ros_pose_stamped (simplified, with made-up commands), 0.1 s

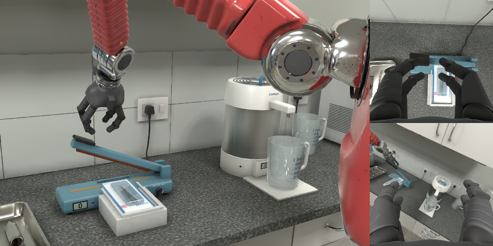R 423 61 582, 43 86 -29, 88 -33 34, 126, tips 18 -74 147, 18 74 147, -18 74 147, -18 -74 147. L 322 747 246, 36 38 -85, 73 -69 0, 30, tips 18 23 147, 18 -24 146, -18 -22 147, -18 24 147. Camera -593 226 553, 92 28 -27, 30 -95 4
right_pose: {position: {x: 0.4226, y: 0.0606, z: 0.5819}, orientation: {x: -0.595, y: -0.538, z: -0.555, w: 0.217}}
right_gripper: {position: 0.1261}
right_thumb: {thumb_x: 0.0184, thumb_y: -0.0738, thumb_z: 0.1467}
right_index: {index_x: 0.0184, index_y: 0.0736, index_z: 0.1467}
right_middle: {middle_x: -0.0184, middle_y: 0.0736, middle_z: 0.1467}
right_ring: {ring_x: -0.0184, ring_y: -0.0736, ring_z: 0.1467}
left_pose: {position: {x: 0.3223, y: 0.7466, z: 0.2463}, orientation: {x: -0.884, y: -0.382, z: -0.249, w: 0.106}}
left_gripper: {position: 0.0302}
left_thumb: {thumb_x: 0.0184, thumb_y: 0.0226, thumb_z: 0.1468}
left_index: {index_x: 0.0184, index_y: -0.0236, index_z: 0.1464}
left_middle: {middle_x: -0.0184, middle_y: -0.0224, middle_z: 0.1469}
left_ring: {ring_x: -0.0184, ring_y: 0.0237, ring_z: 0.1465}

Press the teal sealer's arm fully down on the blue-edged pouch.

right_pose: {position: {x: 0.4218, y: 0.0610, z: 0.5822}, orientation: {x: -0.595, y: -0.539, z: -0.556, w: 0.217}}
left_pose: {position: {x: 0.3359, y: 0.7764, z: 0.2471}, orientation: {x: -0.883, y: -0.382, z: -0.253, w: 0.107}}
left_gripper: {position: 0.0216}
left_thumb: {thumb_x: 0.0184, thumb_y: 0.0176, thumb_z: 0.1468}
left_index: {index_x: 0.0184, index_y: -0.0186, index_z: 0.1464}
left_middle: {middle_x: -0.0184, middle_y: -0.0164, middle_z: 0.1469}
left_ring: {ring_x: -0.0184, ring_y: 0.0187, ring_z: 0.1465}
